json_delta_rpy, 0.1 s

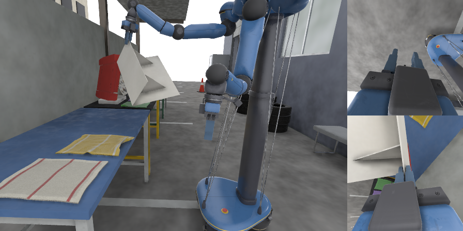R 760 -80 1368, 19 0 -98, 79 59 15, 7. L 336 553 986, 7 7 -99, -23 -97 -9, 40. Base. Camera 488 1200 1232, -3 -97 -26, -100 2 3

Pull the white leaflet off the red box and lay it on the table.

{"right": {"grip": 0.01}}
